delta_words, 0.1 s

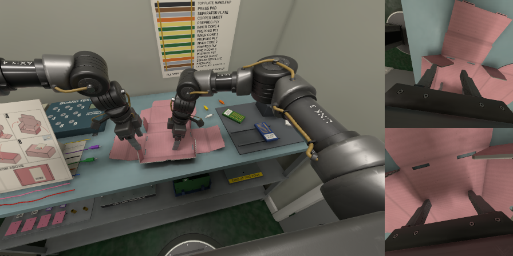R -82 522 421, -26 97 -3, 13 0 -99, 90. L -210 448 355, 14 99 1, -15 1 99, 57. Base. Head -10 47. Camera 538, 0 73 68, 100 0 0

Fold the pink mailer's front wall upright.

R left 1 down 11 tipaway 0 open 1 L left 7 down 14 away 33 tipaway 1 close 1 B500500500
